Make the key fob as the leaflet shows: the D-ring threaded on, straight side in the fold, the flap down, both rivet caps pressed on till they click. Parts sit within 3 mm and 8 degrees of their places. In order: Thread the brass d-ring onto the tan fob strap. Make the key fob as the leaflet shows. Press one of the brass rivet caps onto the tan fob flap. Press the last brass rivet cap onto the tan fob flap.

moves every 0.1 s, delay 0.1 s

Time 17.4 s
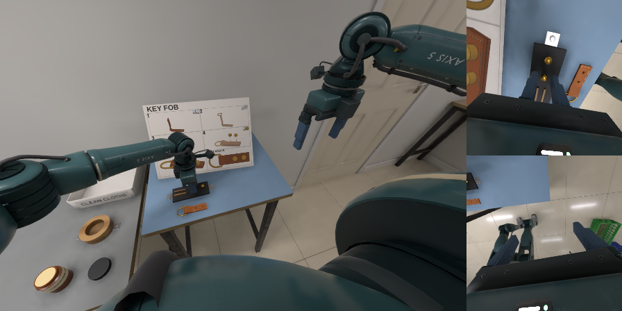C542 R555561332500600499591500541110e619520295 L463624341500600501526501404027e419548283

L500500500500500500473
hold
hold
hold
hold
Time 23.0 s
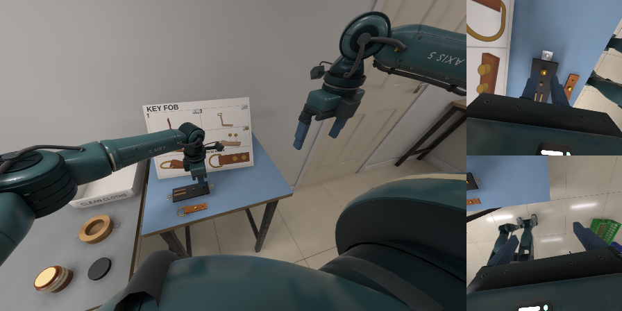C543 R554563329500600499592500539110e617522290 L471620343500600500524500403026e424548286

L500500500
hold
L500502500
L500505500
L500509500
L500511500
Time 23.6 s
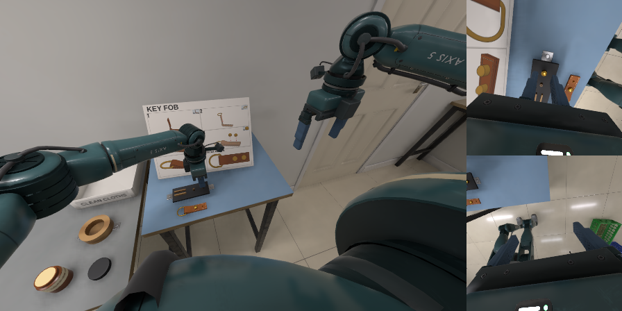C543 R554563329500600499592500539110e617522291 L471622343500600500524500403026e425549286

L500511500
L500509500
L500506500
L500504500
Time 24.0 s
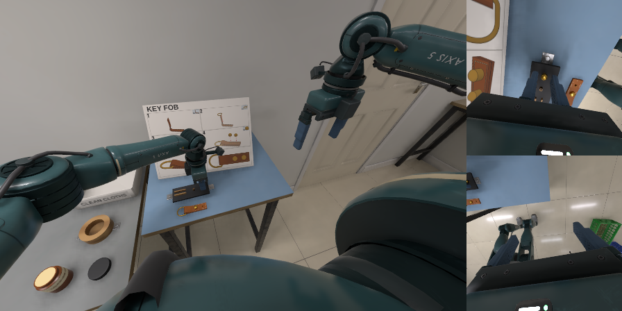C543 R554563329500600499592500539110e617522290 L471626343500600500524500403026e425551286

hold
hold
L500500500500500500474
hold
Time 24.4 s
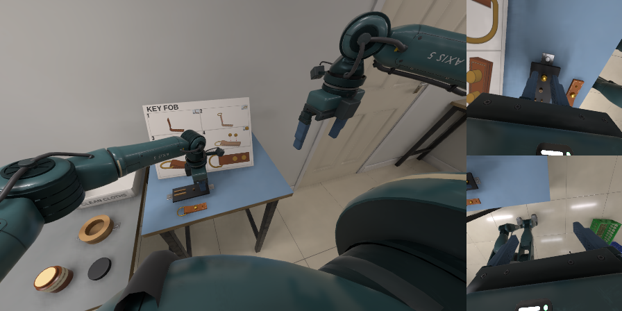C543 R554563329500600499592500539110e617522290 L471626343500600500524500403025e425551286

hold
hold
hold
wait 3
L500497500
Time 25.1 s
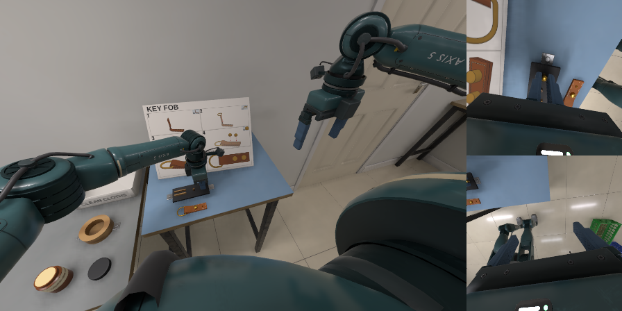C543 R554563329500600499592500539110e617522290 L471626343500600500524500403012e425551286

L500494499
L501491492
L502491482
L503494471
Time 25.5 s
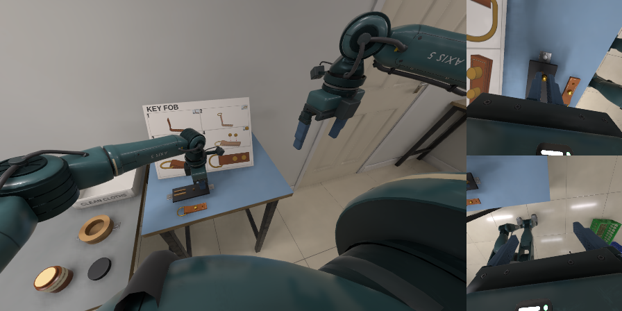C543 R554563329500600499592500539110e617522290 L471623339500600500524500403012e422549285

L503498464500499500500
L504502464
L504504471
L503505481
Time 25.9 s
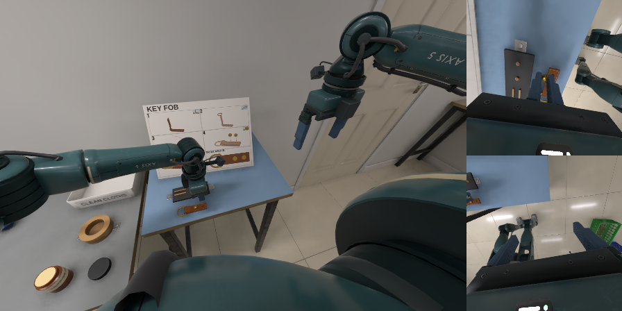C543 R554563329500600499592500539110e617522291 L473624324500600501525501403012e414547283

L501504490
hold
hold
hold
L500502500
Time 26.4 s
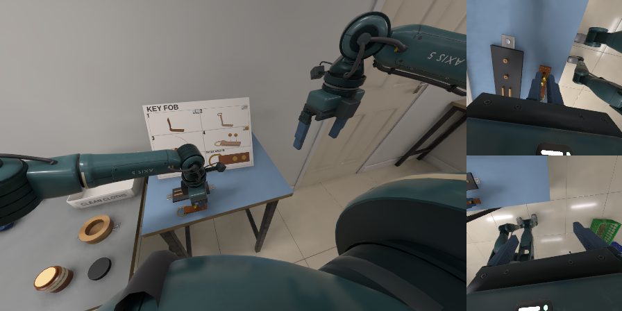C543 R554563329500600499592500539110e617522290 L472624323500600500525500403012e413547282

L500505500
L500507500
L500508500
L500508500
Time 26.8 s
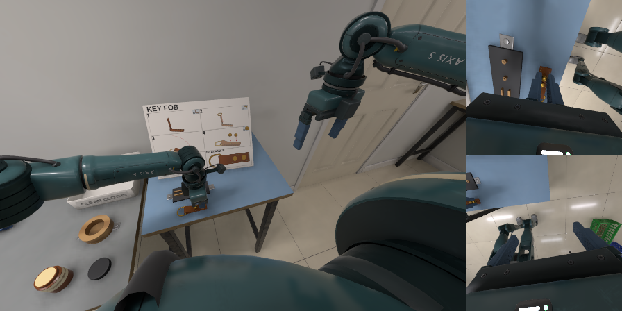C543 R554563329500600499592500539110e617522290 L472627323500600500525500403012e414548282

L500507500
L500507500
L500507500
L500507500
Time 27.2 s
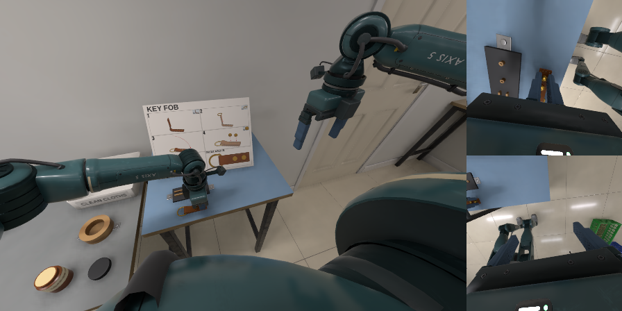C542 R555561332500600500591500541110e619520295 L474627324500600501527500404012e416548282

L500507500
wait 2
L500505500
L500502500
L500501500
L500500500500500500514
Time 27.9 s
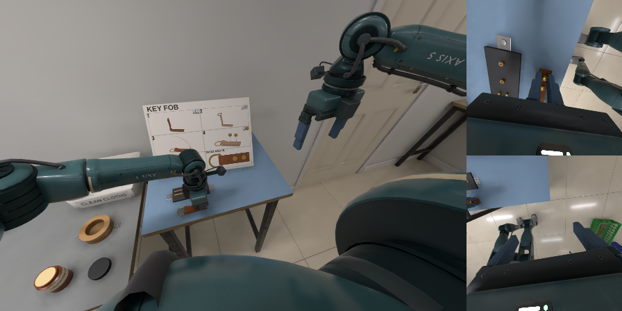C543 R554563329500600499592500539110e617522291 L473629323500600500525500403013e414550283

hold
hold
hold
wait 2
L500497500
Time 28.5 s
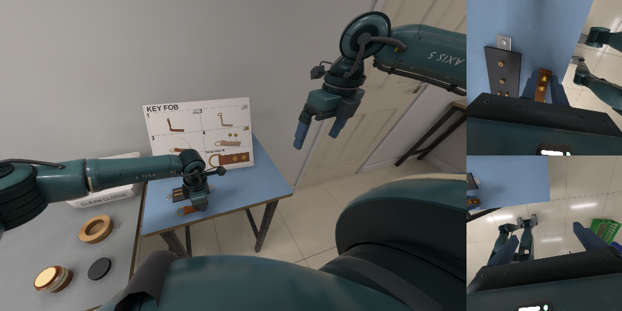C543 R554563329500600499592500539110e617522290 L473629323500600500525500403026e414550282

L500492499500500500534
L501487493
L502483485
L504482473
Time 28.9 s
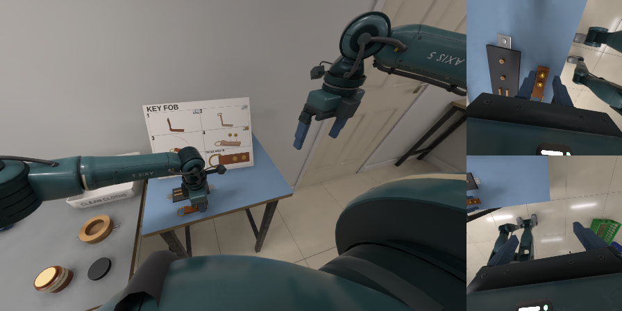C543 R554563329500600499592500539110e617522290 L473623319500600501525501403049e412547282

L506481462e488484495
L508484453e489484495
L509485450499500500500
L508488453
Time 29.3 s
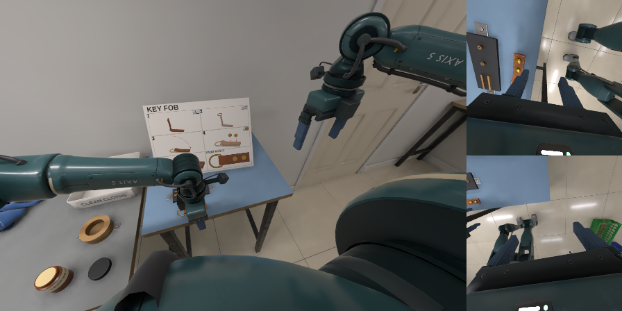C542 R555561332500600499591500541110e619520295 L478614301500600501527501404060e409539279

L507489458
L504492470
L503495481
L502498491
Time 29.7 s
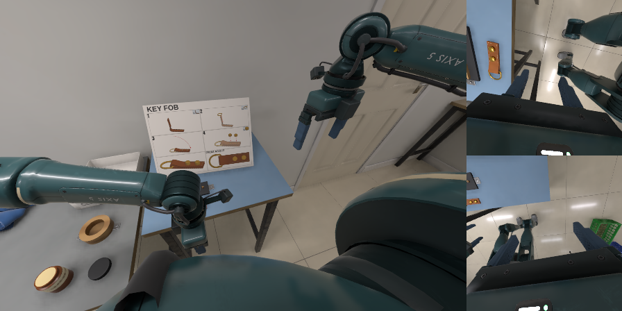C542 R555561332500600499591500541110e619520295 L479611289500600500527500404060e408536278

hold
hold
hold
hold
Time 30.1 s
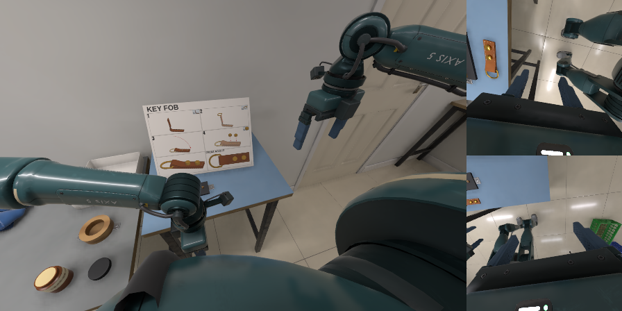C542 R555561332500600499591500541110e619520295 L479611289500600500527500404060e408536278

hold
hold
hold
hold
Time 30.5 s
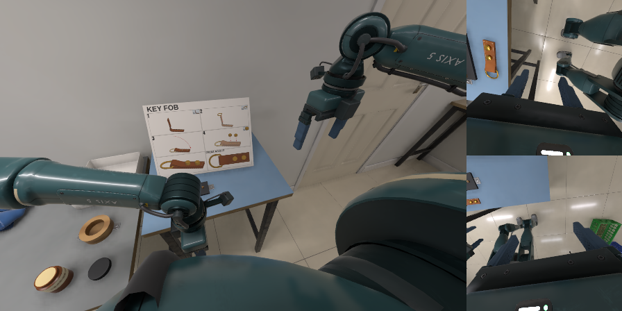C542 R555561332500600499591500541110e619520295 L480611289500600500527500404060e408536278

done
